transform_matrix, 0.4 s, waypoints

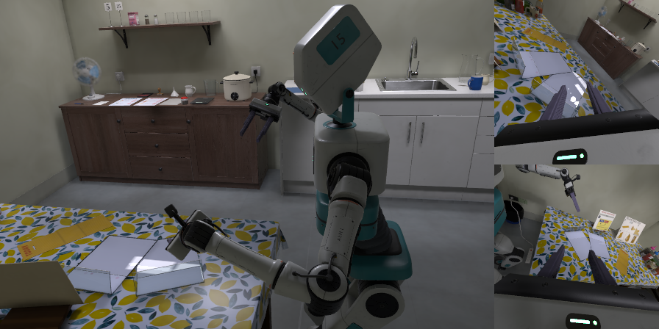R 397 -228 354, 33 79 -51, 93 -20 30, 60. L 534 273 219, 53 -72 -45, -48 -69 54, 51. Base. Camera 129 1184 825, 18 -91 -38, -98 -18 -6
right matrix: -0.136 0.933 0.334 0.397 0.574 -0.200 0.794 -0.228 0.808 0.300 -0.508 0.354; gripper: 0.060
left matrix: 0.700 -0.481 0.528 0.534 0.064 -0.693 -0.718 0.273 0.711 0.536 -0.454 0.219; gripper: 0.051
base: 0.000 0.000 0.000

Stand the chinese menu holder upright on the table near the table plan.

right matrix: -0.240 0.872 0.427 0.460 0.706 -0.145 0.693 -0.194 0.666 0.468 -0.581 0.360
left matrix: 0.753 -0.164 0.638 0.658 0.056 -0.949 -0.309 0.280 0.656 0.268 -0.705 0.154
